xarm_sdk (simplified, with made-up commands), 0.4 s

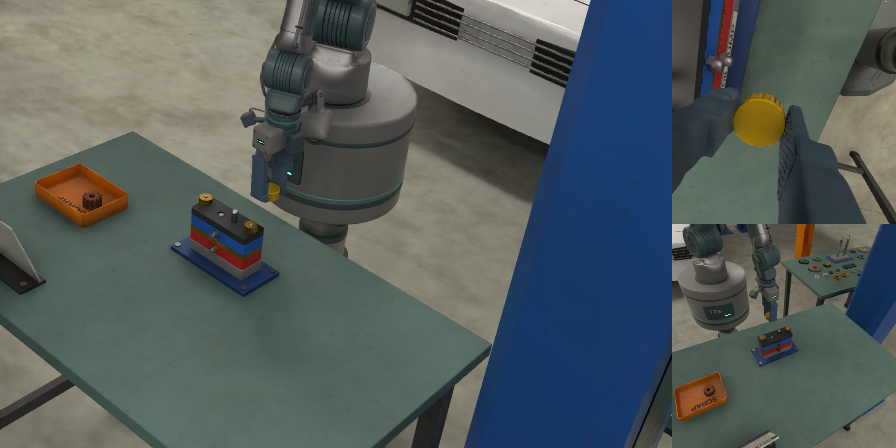R 342 220 137, 0 1 -100, -98 -21 0, 37. Base. Camera 1369 1477 1170, -57 -60 -56, -77 62 12
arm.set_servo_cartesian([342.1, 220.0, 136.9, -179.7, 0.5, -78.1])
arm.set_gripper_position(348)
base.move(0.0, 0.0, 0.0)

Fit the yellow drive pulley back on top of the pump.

arm.set_servo_cartesian([420.6, 234.5, 159.7, -179.9, 0.3, -78.0])
arm.set_gripper_position(2)
